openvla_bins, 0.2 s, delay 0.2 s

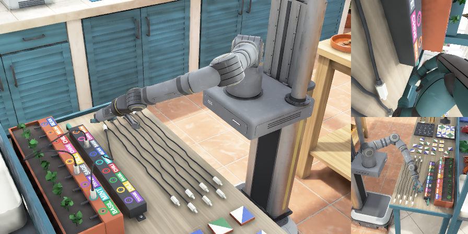R -262 13 1445, -19 22 96, -96 15 -23, 13, tips 14 21 90, 14 57 91, 5 36 62. Base. Camera 841, 0 -84 -54

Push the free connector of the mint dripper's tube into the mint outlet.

128 135 136 128 126 127 42 128 128 128 128 128 128 128 128 128 128 128 128
